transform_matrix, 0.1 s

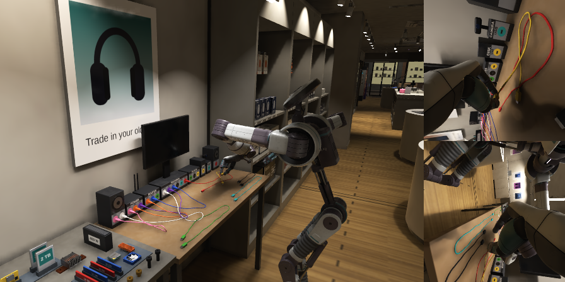R 417 -342 138, 60 44 -66, -50 86 12, 16, tips 21 33 153, 23 84 155, 9 54 92. L 645 -77 89, 9 74 -67, -99 3 -11, 2, tips 18 -41 153, 25 -72 155, 9 -56 79. Base. Camera -318 1760 835, 49 -84 -24, -86 -50 1
right matrix: -0.620 -0.500 0.605 0.417 -0.261 0.858 0.442 -0.342 -0.740 0.116 -0.663 0.138; gripper: 0.016; thumb: 0.021 0.033 0.153; index: 0.023 0.084 0.155; middle: 0.009 0.054 0.092
left matrix: 0.066 -0.993 0.095 0.645 -0.672 0.026 0.740 -0.077 -0.738 -0.112 -0.666 0.089; gripper: 0.002; thumb: 0.018 -0.041 0.153; index: 0.025 -0.072 0.155; middle: 0.009 -0.056 0.079
base: 0.000 0.000 0.000

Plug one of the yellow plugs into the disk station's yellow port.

right matrix: -0.620 -0.499 0.605 0.417 -0.261 0.859 0.441 -0.341 -0.740 0.115 -0.663 0.138; thumb: 0.021 0.032 0.153; middle: 0.009 0.054 0.093
left matrix: -0.092 -0.957 0.277 0.662 -0.674 0.265 0.689 -0.085 -0.733 -0.123 -0.669 0.092; gripper: 0.000; thumb: 0.021 -0.059 0.148; index: 0.027 -0.055 0.149
